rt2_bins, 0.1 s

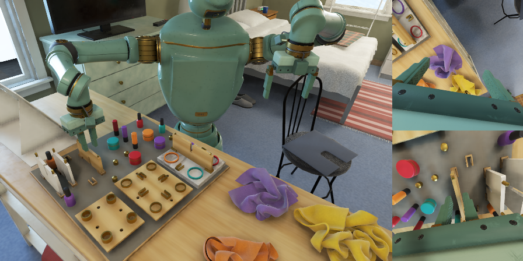R 525 -408 107, 0 0 -100, 69 -72 0, 22. L 542 188 294, 0 0 -100, 0 100 0, 110. Camera 1190 -161 634, -81 11 -58, 10 99 5

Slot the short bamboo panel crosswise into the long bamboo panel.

0 128 128 121 128 128 128 204 128 128 128 128 128 128 0
